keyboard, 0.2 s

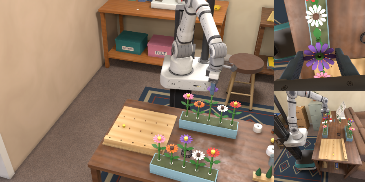R 367 994 1396, 0 100 1, -34 1 -94, 58. Base. Camera 1279, -2 58 81, 100 3 0

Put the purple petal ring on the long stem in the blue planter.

> d1 f10 w3 x2
